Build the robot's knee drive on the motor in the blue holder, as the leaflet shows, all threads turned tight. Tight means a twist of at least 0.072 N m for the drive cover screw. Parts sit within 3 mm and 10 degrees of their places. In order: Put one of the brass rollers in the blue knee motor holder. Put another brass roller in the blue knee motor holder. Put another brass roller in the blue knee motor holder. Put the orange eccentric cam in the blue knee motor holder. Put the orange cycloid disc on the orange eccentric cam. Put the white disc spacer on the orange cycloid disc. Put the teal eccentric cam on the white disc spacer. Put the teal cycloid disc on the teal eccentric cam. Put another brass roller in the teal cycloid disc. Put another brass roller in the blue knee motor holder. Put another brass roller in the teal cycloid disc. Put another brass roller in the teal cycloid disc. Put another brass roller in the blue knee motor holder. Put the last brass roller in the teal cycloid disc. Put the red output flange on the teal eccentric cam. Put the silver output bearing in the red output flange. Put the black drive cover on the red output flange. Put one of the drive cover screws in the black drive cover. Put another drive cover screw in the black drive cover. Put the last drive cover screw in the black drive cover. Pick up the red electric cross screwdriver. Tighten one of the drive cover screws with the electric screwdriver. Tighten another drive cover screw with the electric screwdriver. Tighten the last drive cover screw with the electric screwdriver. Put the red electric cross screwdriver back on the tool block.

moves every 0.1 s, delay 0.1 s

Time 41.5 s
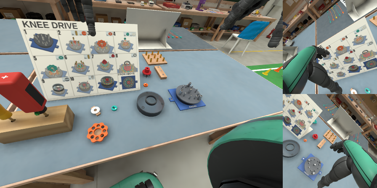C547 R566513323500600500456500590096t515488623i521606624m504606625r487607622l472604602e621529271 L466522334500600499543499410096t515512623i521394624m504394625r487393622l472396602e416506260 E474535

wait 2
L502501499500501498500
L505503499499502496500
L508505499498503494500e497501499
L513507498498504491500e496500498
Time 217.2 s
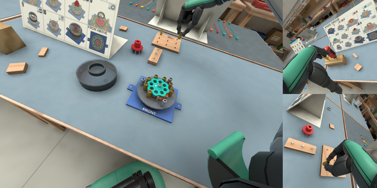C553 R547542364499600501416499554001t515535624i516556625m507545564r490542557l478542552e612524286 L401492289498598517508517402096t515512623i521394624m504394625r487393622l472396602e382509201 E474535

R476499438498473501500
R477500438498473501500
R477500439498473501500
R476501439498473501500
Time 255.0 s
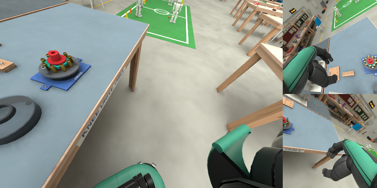C551 R542503345488598512430483569038t515520625i524573625m506574626r490540566l479539560e611521289 L399466293498598517509517402040t515481624i524426625m507426625r490459566l478460559e391493216 E474535

Re510483485 Le494492487
Re510482484 Le494491487
Re510482485 Le495491486
R500501501e509481485 Le496489485
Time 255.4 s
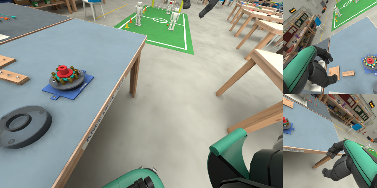C548 R539513350487598512430483569038t515520625i524573625m506574626r490540566l479539560e613524288 L396476297498598518509518402040t515481624i524426625m507426625r490459566l478460559e387499215 E474535

Re508481486 Le496490487
Re508481487 Le497489487
Re507480487 Le498488486
Re507480488 Le498488487
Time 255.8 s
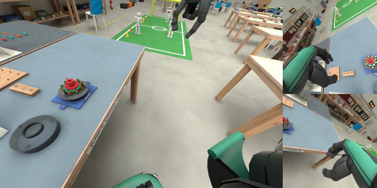C545 R536527355487598512429483568038t515520625i524573625m506574626r490540566l479539560e613528288 L393489302498598517510517402040t515481624i524426625m507426625r490459566l478460559e383507213 E474535

R500499500e506480489 L500500500e499488487
Re506480489 Le499487487
Re506480490 Le499486487
Re505480490 L500499500e500486488
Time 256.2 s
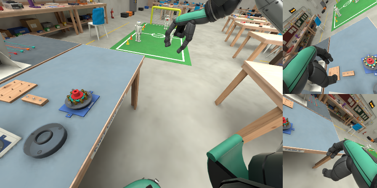C543 R533538360487598512429483568038t515520625i524573625m506574626r490540566l479539560e613531288 L391501306498598517510517402040t515481624i524426625m507426625r490459566l478460559e381513212 E474535

Re505480491 Le500486488
Re504480491 Le500486488
Re504482493 L500499500e500488490
R500499500e503487495 Le500491493
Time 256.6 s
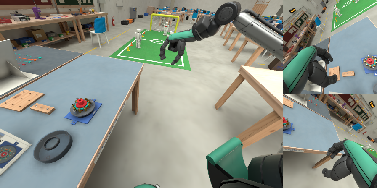C541 R531548364487598512429483568038t515520625i524573625m506574626r490540566l479539560e613532289 L389510309498598517510518402040t515481624i524426625m507426625r490459566l478460559e379517211 E474535

Re502490497 Le500493494
R500499500
Re501495498 L500498499e500496497
Le500498498
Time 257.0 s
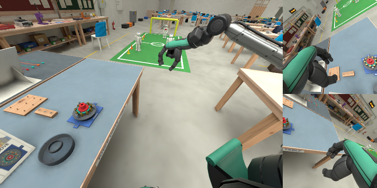C540 R531551365487598512429483568038t515520625i524573625m506574626r490540566l479539560e613532289 L389514310498599517510517402040t515481624i524426625m507426625r490459566l478460559e379518210 E474535

hold
hold
hold
hold
L500499500 E511499
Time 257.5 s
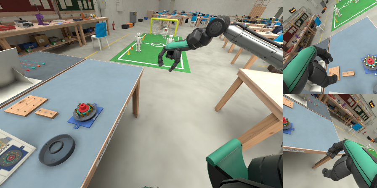C540 R530551365487598512429483568038t515520625i524573625m506574626r490540566l479539560e613532289 L389514310498598517510517402040t515481624i524426625m507426625r490459566l478460559e379518209 E474535

E533496
E564493
E596490
E624487
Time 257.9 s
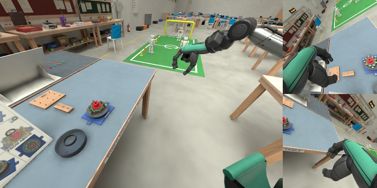C539 R560551355490598514446482582038t515520625i524573625m506574626r490540566l479539560e624532262 L409514333502598517488517402040t515481624i524426625m507426625r490459566l478460559e377518236 E487534

E644484
E655483
E656483
E647484
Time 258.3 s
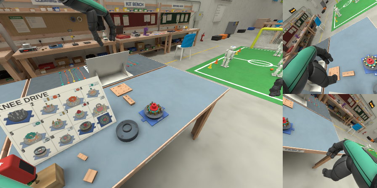C535 R622553293501598518505482598038t515520625i524573625m506574626r490540566l479539560e618534180 L489515365512598513432517429040t515481624i524426625m507426625r490459566l478460559e406520307 E524530

L500499500 E629486
E603489
E570493
hold
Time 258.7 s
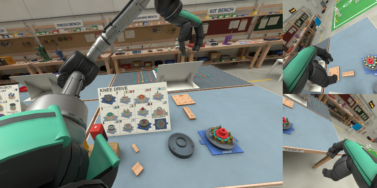C530 R638554227509598515551482584038t515520625i524573625m506574626r490540566l479539560e581536129 L554517354516598506407517469040t515481624i524426625m507426625r490459566l478460559e454521341 E552527

hold
hold
hold
hold
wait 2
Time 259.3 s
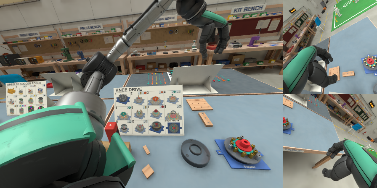C530 R638555219510598515556482581038t515520625i524573625m506574626r490540566l479539560e576536125 L561517350517598505405518474040t515481624i524426625m507426625r490459566l478460559e460522344 E555526

L493504505499496501500
L485510511499491503500
L476518518498485504500
L468523524497480505500
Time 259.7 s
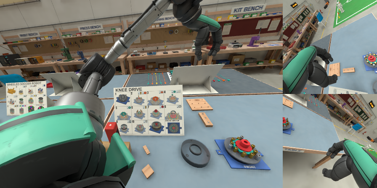C530 R638555219510598515556482581038t515520625i524573625m506574626r490540566l479539560e576536125 L555522355513599505409514462040t515481624i524426625m507426625r490459566l478460559e456523344 E555526

L462527529495477506500
L460529531494476506500
L460530532494475505500
L459530532494475505500
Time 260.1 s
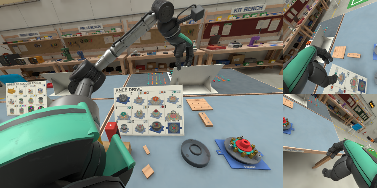C530 R638554219510598515556482581038t515520625i524573625m506574626r490540566l479539560e576536125 L536536369503600499431501428040t515481624i524426625m507426625r490459566l478460559e445529342 E555526

L459531532493475506500
L459530532493475506500
L459530533494475506500
L459530533494475506500
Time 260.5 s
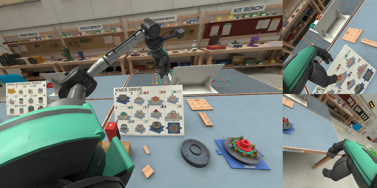C530 R638554219510598515556482581038t515520625i524573625m506574626r490540566l479539560e576536125 L519548382498599490459490410040t515481624i524426625m507426625r490459566l478460559e437533339 E555526

L462528530494477504500
L466524526494479503500
L474518519496484502500
L484512512497490501500
